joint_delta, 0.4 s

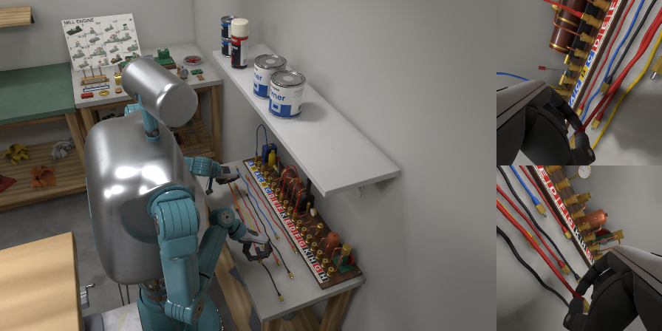R joints 0 13 -45 129 136 102 -145, 331 -181 50, 1 -42 -91, 98 -18 9, 0, tips 18 35 106, 19 56 108, 6 44 65. L joints 3 30 -40 132 154 92 -147, 365 234 50, 9 42 -90, -100 4 -9, 0, tips 18 -36 106, 19 -56 107, 7 -43 66. Torso joints 316. Base. Camera -29 -859 1131, 31 70 -65, 92 -38 3

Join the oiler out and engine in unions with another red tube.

R515497499516487504490501t500503499i501497498m500500500 L512500502516490504496500t500498499i500502499m500500500 B500500500
